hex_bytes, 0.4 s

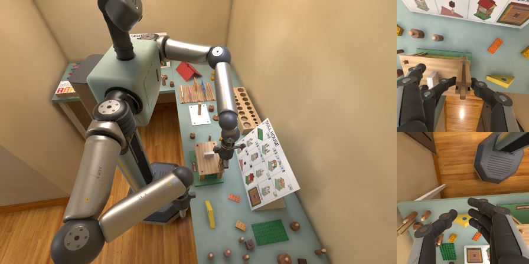R -53 846 265, 0 100 0, -16 0 99, 20, tips 0 -20 145, 23 18 146, 0 18 147, -23 18 146. L 139 837 487, -3 100 2, 16 3 -99, 19, tips 0 20 144, 23 -77 145, 0 -17 146, -23 -77 146. Base. Camera 1035, 2 78 63, 100 -2 0

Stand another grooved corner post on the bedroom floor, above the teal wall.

800800800800800800D638008008008008008008008008008008008007FE80081F800800800F818007D57F380080080080082F7EA800800800800800800
